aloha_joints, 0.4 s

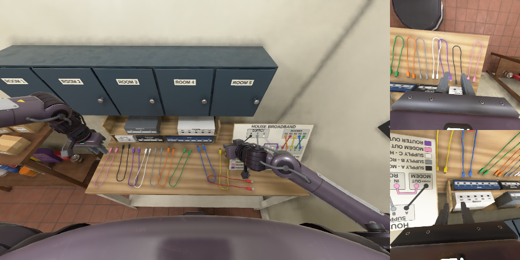R joints 1 59 -30 130 -27 -49 79, 461 -165 242, 67 20 -72, -22 97 6, 28. L joints -40 119 11 102 -54 15 119, 425 440 251, 0 0 -100, 2 100 0, 28. Torso joints 809. Base. Head 0 52. Camera 130 1 793, 61 0 -79, 0 -100 0
[-0.694, 2.076, 0.189, 1.785, -0.935, 0.260, 2.079, 0.25, 0.019, 1.024, -0.530, 2.269, -0.464, -0.863, 1.385, 0.25, 0.809, 0.000, 0.000, 0.000, -0.001, 0.907]

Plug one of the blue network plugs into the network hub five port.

[-0.685, 2.073, 0.188, 1.787, -0.942, 0.261, 2.077, 0.25, 0.053, 1.021, -0.466, 2.309, -0.633, -0.878, 1.519, 0.25, 0.786, 0.000, 0.000, 0.000, 0.000, 0.907]
